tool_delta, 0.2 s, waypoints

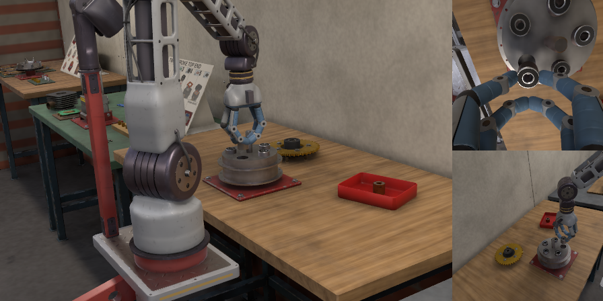R 24 413 1456, 1 100 0, 92 0 39, 22, tips 19 -18 145, 18 20 145, -18 6 141, -18 -4 140. Camera 1398, -2 29 96, 100 6 0

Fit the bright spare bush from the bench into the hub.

R505499514500501500486t499529484i500459477m500475484r500525484
